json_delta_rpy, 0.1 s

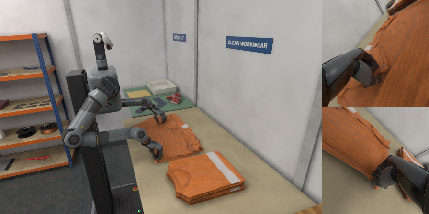R 293 -254 29, -4 0 -100, 100 4 -4, 0, tips 17 38 125, 24 53 125, 6 51 127, -13 47 121. L 438 213 25, 11 -10 -99, -78 61 -15, 24, tips 17 -26 123, 25 -67 124, 6 -66 124, -14 -65 121. Base. Camera 117 -1274 791, 20 90 -38, 97 -24 -6

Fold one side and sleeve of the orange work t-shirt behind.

{"left": {"position": {"x": -1.1, "y": 0.8, "z": -0.1}, "rotation": {"roll": 0.5, "pitch": 0.2, "yaw": 0.5}, "grip": 0.27}}
